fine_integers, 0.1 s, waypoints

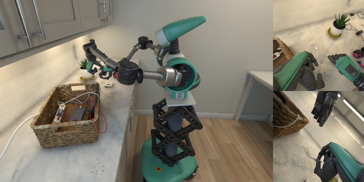R 559 -96 1009, 49 -1 -87, 83 31 47, 0, tips 17 36 106, 20 53 108, 6 45 63, -10 42 56, -22 42 51. L 549 -1 1110, -51 -44 -74, -85 13 51, 14, tips 17 -26 107, 17 -66 108, 6 -44 74, -10 -40 66, -22 -39 60. Base. Camera 236 1007 1494, 4 -88 -47, -100 -5 1
55914,-9639,100911,15901,21752,4090,0,1739,3573,10565,1971,5263,10806,624,4476,6286,-1038,4188,5601,-2186,4153,5083,54876,-119,111022,17019,-17003,-616,1424,1689,-2553,10657,1741,-6561,10755,640,-4392,7402,-1028,-3995,6583,-2197,-3897,5964,0,0,0

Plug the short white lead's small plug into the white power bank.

57040,-10673,102709,15065,21308,4425,0,1778,4146,10320,2073,4716,10430,624,4478,6277,-1062,4212,5587,-2141,4152,5067,56180,-2365,109114,16646,-16428,-787,999,1689,-2953,10657,1745,-6490,10774,638,-4424,7429,-1055,-4006,6601,-2089,-3895,5946,0,-4,-5
